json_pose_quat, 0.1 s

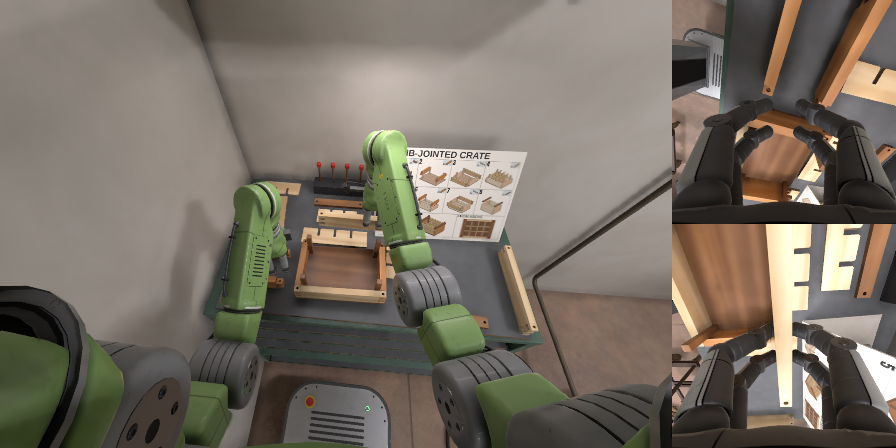R 579 -51 169, 0 0 -100, 100 -2 0, 12, tips 18 -14 146, 18 13 146, -18 14 146, -18 -14 146. L 442 199 127, 1 0 -100, 95 30 1, 24, tips 19 20 147, 18 -20 147, -18 -21 146, -18 20 146. Base. Head 6 54. Camera 106 8 799, 58 6 -81, 10 -100 0
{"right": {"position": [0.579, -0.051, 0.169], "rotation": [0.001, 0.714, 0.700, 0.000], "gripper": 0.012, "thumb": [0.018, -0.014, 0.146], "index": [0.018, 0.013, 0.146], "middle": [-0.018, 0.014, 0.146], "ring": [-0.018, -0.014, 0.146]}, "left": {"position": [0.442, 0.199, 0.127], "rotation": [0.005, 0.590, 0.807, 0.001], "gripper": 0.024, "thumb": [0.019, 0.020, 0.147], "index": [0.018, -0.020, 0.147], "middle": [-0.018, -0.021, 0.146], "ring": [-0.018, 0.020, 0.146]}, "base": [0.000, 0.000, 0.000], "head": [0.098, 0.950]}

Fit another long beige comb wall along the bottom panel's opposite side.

{"right": {"position": [0.574, -0.002, 0.175], "rotation": [-0.002, 0.717, 0.697, 0.002], "gripper": 0.000, "thumb": [0.018, 0.006, 0.135], "index": [0.018, -0.017, 0.129], "middle": [-0.018, -0.018, 0.129], "ring": [-0.018, 0.017, 0.129]}, "left": {"position": [0.441, 0.198, 0.127], "ring": [-0.018, 0.019, 0.145]}}
